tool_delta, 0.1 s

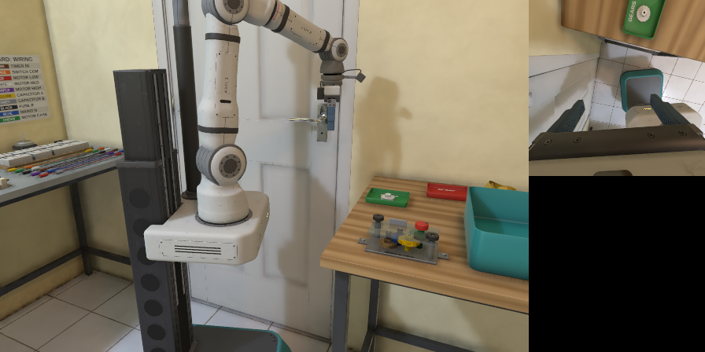R 209 194 1191, 0 100 1, -14 0 -99, 110. Base. Camera 1236, -1 29 96, 100 2 0

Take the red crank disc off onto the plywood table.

R496496500499500500500 B510497445
